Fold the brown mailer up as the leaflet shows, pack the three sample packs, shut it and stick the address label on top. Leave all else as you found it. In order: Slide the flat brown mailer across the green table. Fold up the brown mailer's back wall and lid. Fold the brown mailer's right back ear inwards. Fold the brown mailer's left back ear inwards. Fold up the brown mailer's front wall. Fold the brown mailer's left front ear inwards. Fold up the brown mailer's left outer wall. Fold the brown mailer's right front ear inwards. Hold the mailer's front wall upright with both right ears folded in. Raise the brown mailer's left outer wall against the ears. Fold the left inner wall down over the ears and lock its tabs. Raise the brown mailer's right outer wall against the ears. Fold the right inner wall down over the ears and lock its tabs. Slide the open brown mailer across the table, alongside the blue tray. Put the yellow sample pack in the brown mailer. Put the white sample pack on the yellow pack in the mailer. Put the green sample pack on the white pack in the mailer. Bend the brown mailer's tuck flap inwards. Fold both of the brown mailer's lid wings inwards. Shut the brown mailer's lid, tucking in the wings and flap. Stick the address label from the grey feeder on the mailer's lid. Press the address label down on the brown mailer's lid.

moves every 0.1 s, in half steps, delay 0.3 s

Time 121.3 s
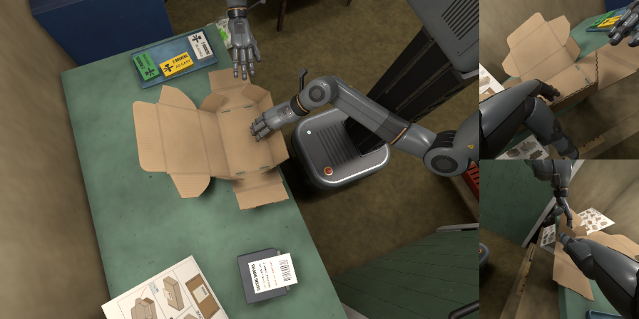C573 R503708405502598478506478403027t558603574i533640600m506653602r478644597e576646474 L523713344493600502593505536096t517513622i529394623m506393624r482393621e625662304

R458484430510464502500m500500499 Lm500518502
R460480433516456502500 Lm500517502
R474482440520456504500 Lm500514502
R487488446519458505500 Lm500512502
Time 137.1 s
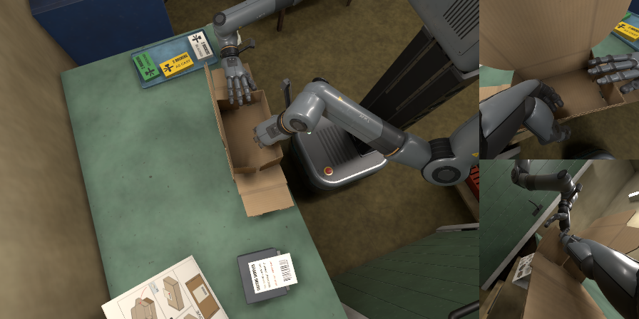C573 R497714373510575435513434426029t558603574i533643596m506653602r478644597e560654443 L521699335522588542584461538040t517482623i526425625m506425624r485425621e616658297

Ri499493507 L494446498
Ri499494507 L496432500
Ri499493507 L496434500
Ri499494507 L496462500
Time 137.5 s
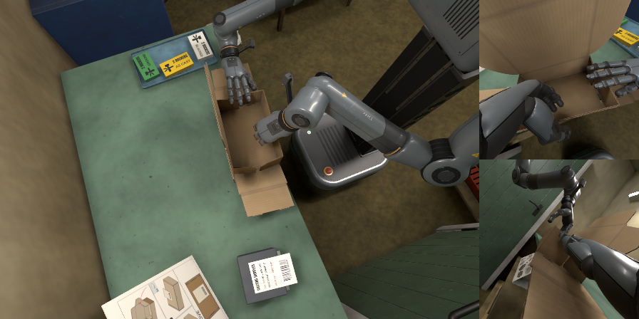C573 R497715373510575435513434426028t558603574i533642597m506653602r478644597e560654443 L521692336522588542584461538040t517482623i526425625m506425624r485425621e616657297

hold
hold
hold
hold
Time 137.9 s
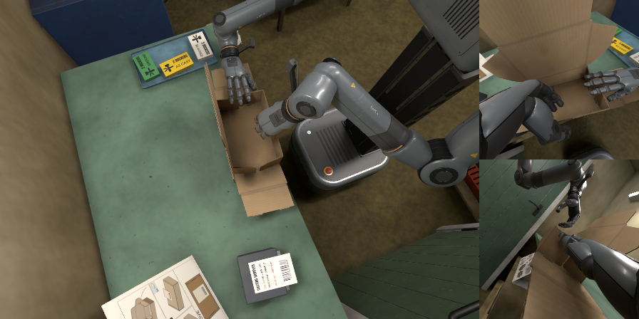C573 R497714373510575435513434426028t558603574i533643596m506653602r478644597e560654443 L521680336522588542584461538040t517482623i526425625m506425624r485425621e612656296

hold
L490506498
L487506499
hold
L494504500
Ri499492508
